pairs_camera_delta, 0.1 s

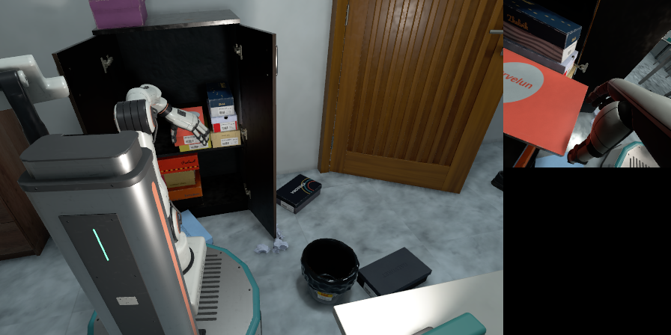R -299 -138 1469, -2 70 71, 99 -7 10, 122, tips 21 -6 177, 30 136 178, 6 138 178, -18 138 172, -40 138 150. Base. Camera 1315, -5 -83 -56

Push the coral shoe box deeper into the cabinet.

position x=+0 y=+0 z=+0 grip=-8 thumb thumb_x=+0 thumb_y=+4 thumb_z=+0 index index_x=+0 index_y=-4 index_z=+0 middle middle_x=+0 middle_y=-5 middle_z=+0 ring ring_x=+0 ring_y=-4 ring_z=+0 little little_x=+1 little_y=-3 little_z=+1
